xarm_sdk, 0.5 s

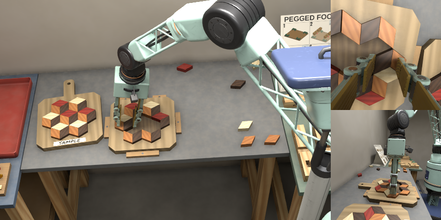R 561 720 853, 0 20 -98, 0 98 20, 47. Base. Camera -634 521 2285, 65 3 -76, -3 -100 -6
arm.set_servo_cartesian([561.3, 719.8, 853.2, 168.7, 0.0, -179.9])
arm.set_gripper_position(225)
base.move(0.0, 0.0, 0.0)

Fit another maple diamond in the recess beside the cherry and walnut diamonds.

arm.set_servo_cartesian([559.5, 692.7, 876.0, 179.8, 0.0, -175.9])
arm.set_gripper_position(224)
base.move(0.1, 0.0, 0.0)
